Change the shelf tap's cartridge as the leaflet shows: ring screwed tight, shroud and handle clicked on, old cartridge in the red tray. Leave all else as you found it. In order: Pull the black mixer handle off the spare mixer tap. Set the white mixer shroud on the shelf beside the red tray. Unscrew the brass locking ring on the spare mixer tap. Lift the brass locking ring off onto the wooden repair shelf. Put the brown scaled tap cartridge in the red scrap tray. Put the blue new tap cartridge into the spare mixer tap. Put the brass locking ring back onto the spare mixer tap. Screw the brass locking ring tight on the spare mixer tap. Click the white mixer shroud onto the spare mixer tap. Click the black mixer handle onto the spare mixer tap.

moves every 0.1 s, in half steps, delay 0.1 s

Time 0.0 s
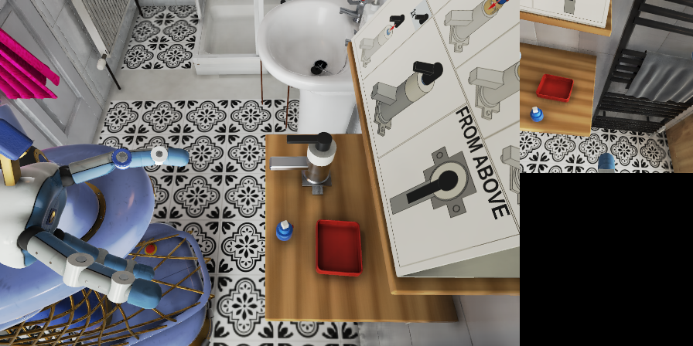C560 R472578272591540493481526405142t500418647i571541647m429541647e378540348

hold
R501502503499498502500t500506500i495497500m505497500
R501508503498498504500t500512500i490494500m510494500
R501508503498498504500t500511500i490494500m510494500
Rt500509499i491495499m509495499
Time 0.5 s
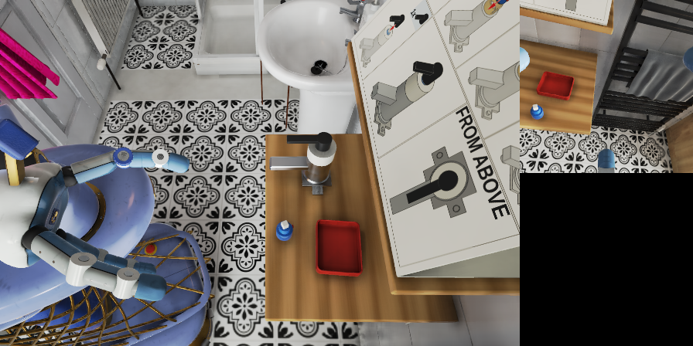C560 R472579272591541493482524405129t500427647i563536647m437536647e379540348

Rt500506500i491495500m509495500
Rt500505500i490495500m510495500
Rt500506500i490494500m510494500
Rt500507500i490494500m510494500
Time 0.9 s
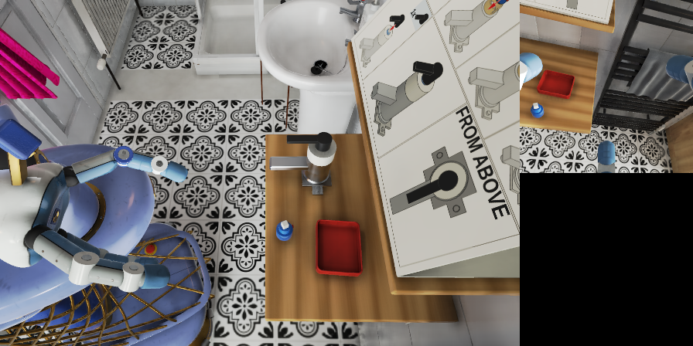C560 R472579272591542493482524405107t500436647i552530647m448530647e379540348

Rt500508500i490494500m510494500
R504496500496496500500t500508500i490494500m510494500
R509488500489492500500t500508500i490494500m510494500
R516480498481486498500t500508500i490494500m510494500
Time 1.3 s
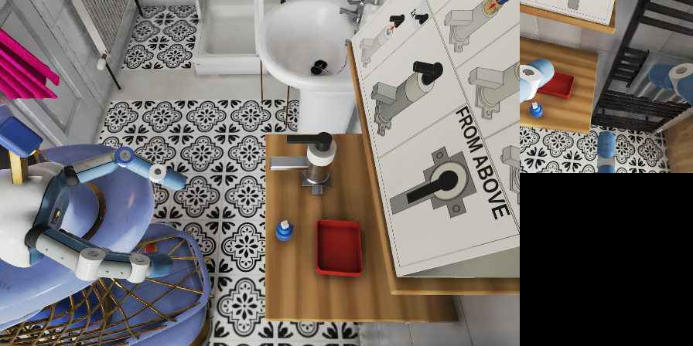C560 R473578272591542494484522404081t500446647i540523647m460523647e379540347

R522470499470478498500t500508500i495497500m505497500
R529462498460472495500t500511500i495497500m505497500e490486463
R538454499452468494500t500512500e490484454
R546448501444462493500t500502500i496498499m504498499e495482447
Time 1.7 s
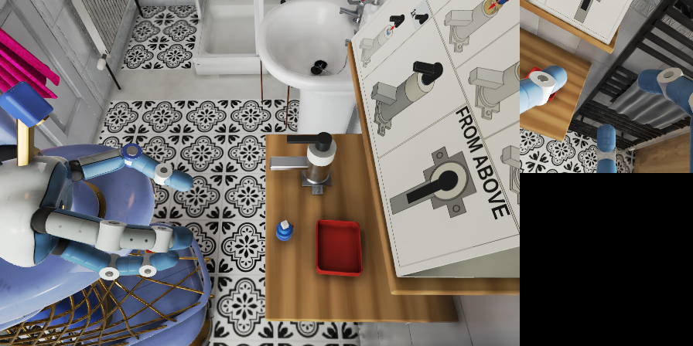C560 R478571272592539501502497400062t500457647i532518647m468518647e378537342

R550464507441460495500t500510498i484491495m516491495e501482444
R543536532455460517500t500504500i499500500m501500500e498484445
R525610557467464544500t500509498i494496498m506496498e498488446
R509640563465464554500t500499501i508504502m492504502e501490448
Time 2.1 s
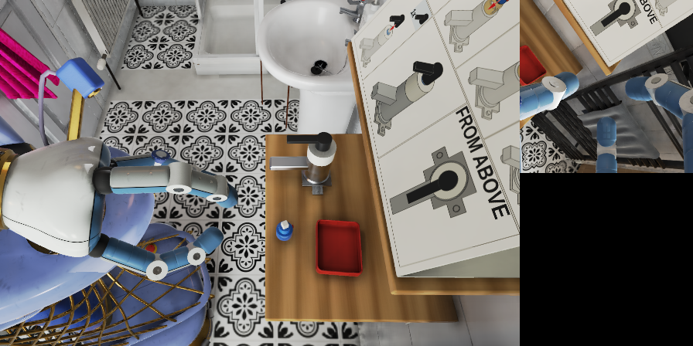C560 R488573278587548513533464413044t500466646i524514645m476514645e377534330

R500636559458460556500e509490449
R496622553449456550500e518490451
R499604546442452542500t500499500e522490455
R507584543437448533500i501501500e529492460
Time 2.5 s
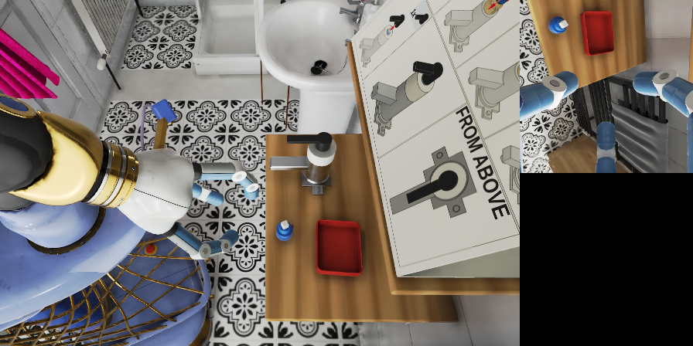C560 R487603290558580512571457444053t500465647i530517646m470517646e379531319

R518566543437444522500e534494467
R526550549438438512500e536494474
R535536559441434504500e537496481
R540526573446434498500e536498488
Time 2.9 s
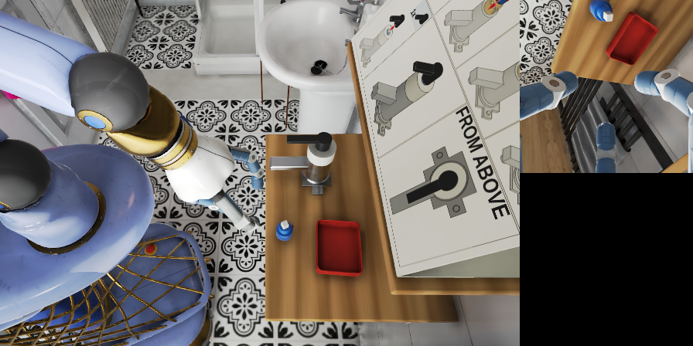C560 R491617300546588493589454503054t500465647i531518646m470517647e386530311

R541518584455434493500e533498495
R535514592461436489500e530498500
R527512595467438490500e527500503
R519510594474444490500e522500505
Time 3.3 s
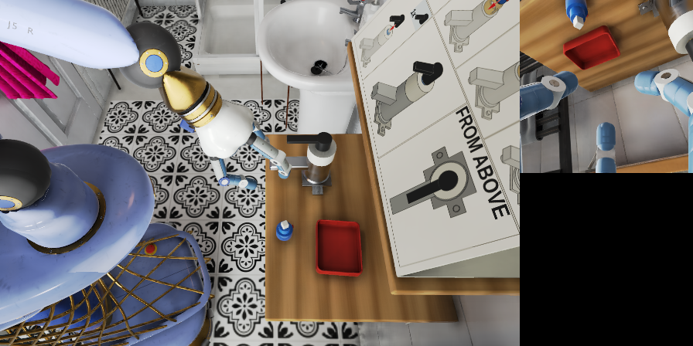C560 R499621320556582489571460558054t500465647i531518646m470517647e394529310

R512508586480452491500e519500506
R506506575486458492500
R501506557490468493500
R498504539493480497500
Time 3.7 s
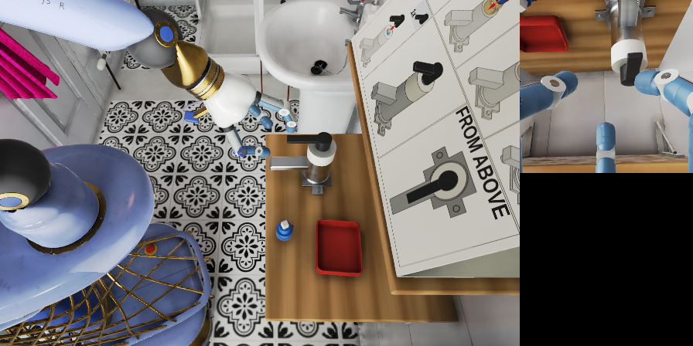C560 R501622338563577499543466584054t500465647i531518646m470517647e399529312

R498502519496490498500
R499500506
hold
hold
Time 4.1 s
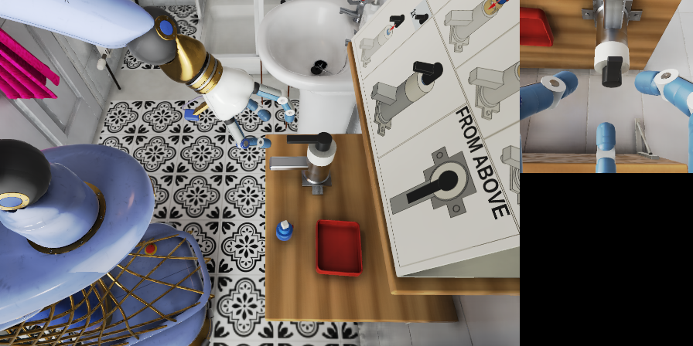C560 R501623342564577501537468587054t500465647i531518646m470517647e400529312

R526504501501500512500t500501500i498499500m502499500
R554510502500500524500t500505499i494496499m506497499
R587518506499500537500t500502500i498499500m503499500
R605524510499500546500t500499500i501501500m499501500
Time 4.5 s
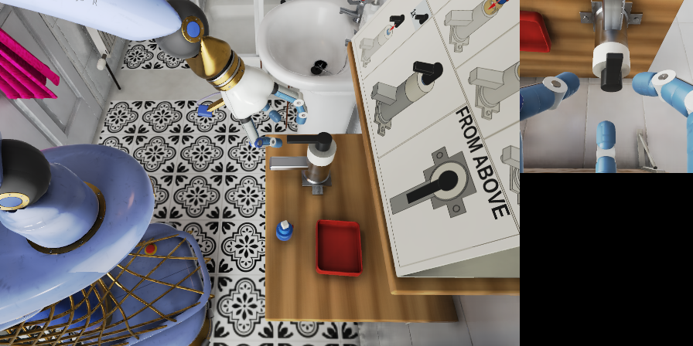C560 R508624342554584500541473587048t500467646i527516646m473516646e407530315

R601540510501500547500t500498501
R580552507502500540500
R547550503503500528500
R520544500502500516500
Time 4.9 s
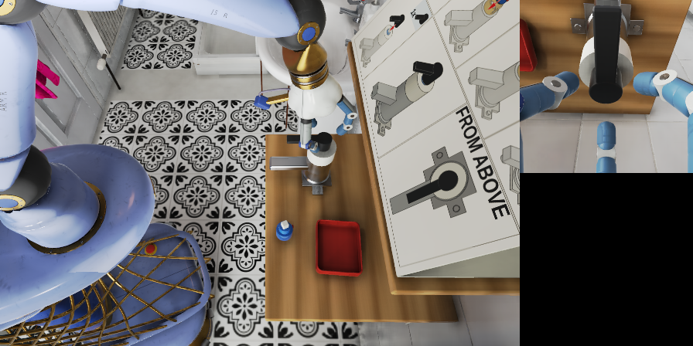C560 R527634345524597500547489587052t500466647i529517646m471517646e437541322

R506524501
hold
hold
hold
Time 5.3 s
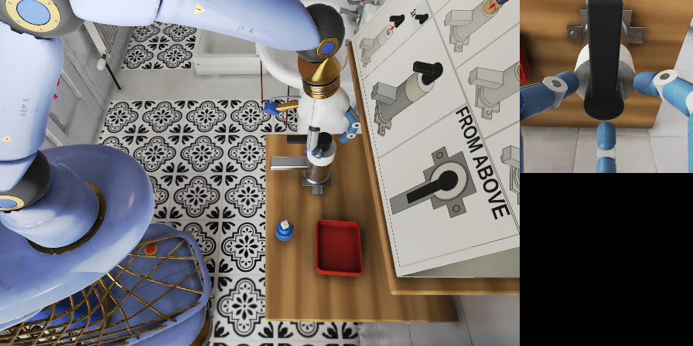C560 R528639345519598500548491587052t500466647i529517646m471517646e445546323

R500500500
hold
R498502499t500507499i496497500m504497500
R496508498t500512499i491494500m509495500
R498508499t500513500i490494500m510494500
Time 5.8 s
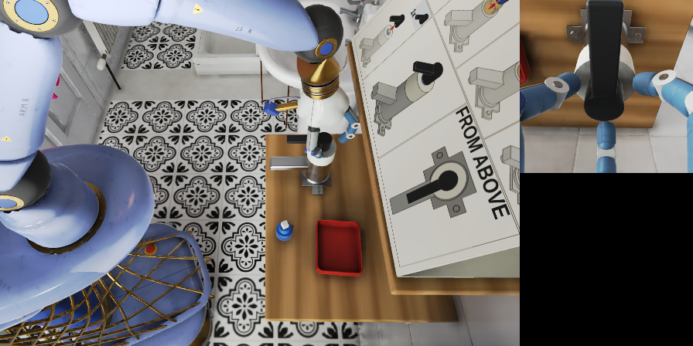C560 R528639345520598500548490587047t500470647i528516646m472516646e444546323

Rt500511500i490494500m510494500
Rt500500499i498499499m502499499
Rt500507496i491495495m509495495
Rt500515491i482489488m517490488
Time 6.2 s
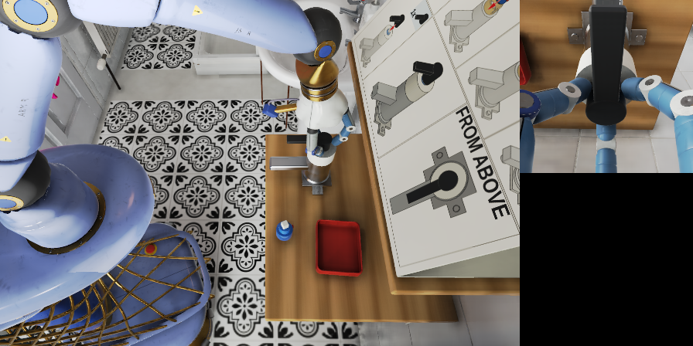C560 R528640345519598500548490587029t500477647i520511646m481511646e444546323

R500500500t500514494i485492492m514492492
R500494500t500512495i487493494m511493494
R500486500i488492494
R500476500t500513494i486491492m512492493
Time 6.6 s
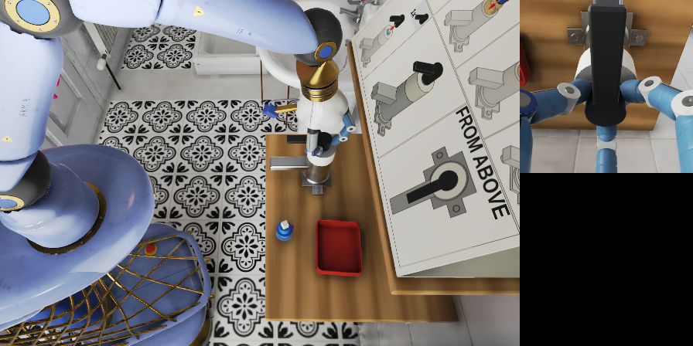C560 R528640345519598500548491587025t500478646i518511645m484510644e445546323

R500470500t500515493i484489491m514491492
R497470512500500489500t500512494i488492493m510493494
R488470532499500469500t500511495
R476488553499500453500
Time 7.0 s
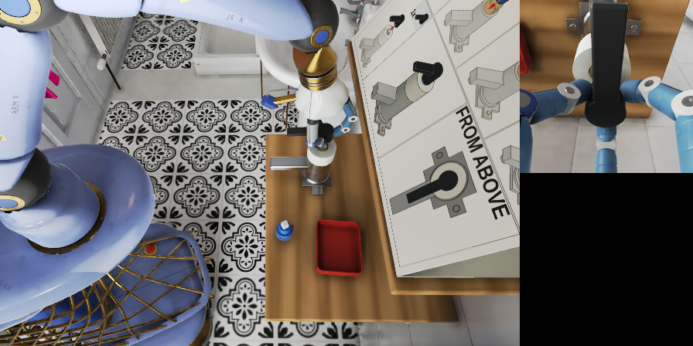C560 R528633346526597500547487587025t500478645i518511645m484510644e441543323

R472520568498500446500t500514494i486490492m513492493
R473558569500500461500t500516492i484488490m515490491
R479588556501498487500t500518491i481487488m518489489
R490608537501500507500
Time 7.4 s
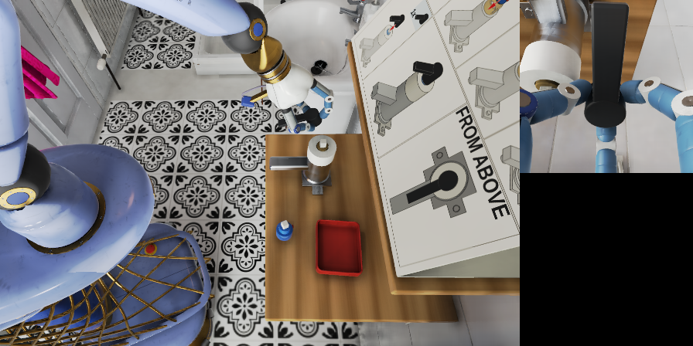C560 R523640360554584501541473587025t500478645i518511644m484509643e429539331

R496614524501500513500m517489490
R495600515501500513500i482486489
R497578507
R498552504501500503500
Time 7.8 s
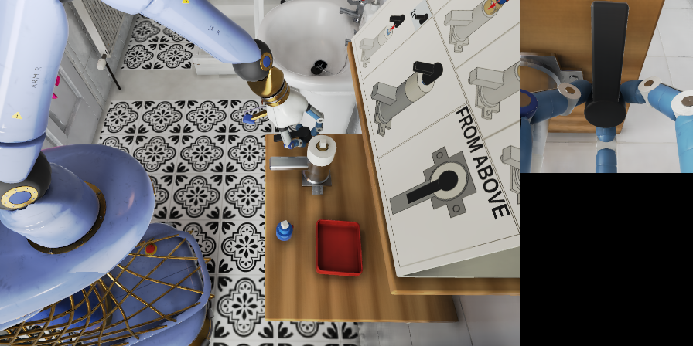C560 R521663365546589500543477587024t500478645i518511644m484509643e439548342

R497530501
R498512499t500515493i485488491m514490492
Rt500511495i489490494m509493495
Rt500513494i487488492m512491493
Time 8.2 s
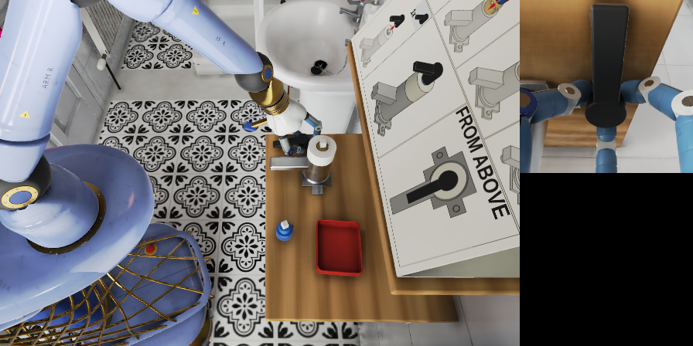C560 R521669365546589501544477587025t500479645i518511644m484510644e442552345

Rt500515493i484487490m515489491
Rt500517492i482486488m517488489
Rt500509496i490492495m509494495
R500502500t500499500i500500501m500500501
R500500500i501500500m499500500
Rt500498500i501500500m499500500
